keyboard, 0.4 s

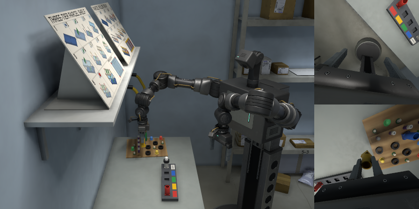R -101 908 1633, 0 100 0, 6 0 100, 27. L 316 774 1250, 0 100 0, -50 0 87, 110. Base. Camera 1060, 0 37 93, 100 1 0

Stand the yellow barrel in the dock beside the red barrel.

R> d42 r8 s88 e6 x4
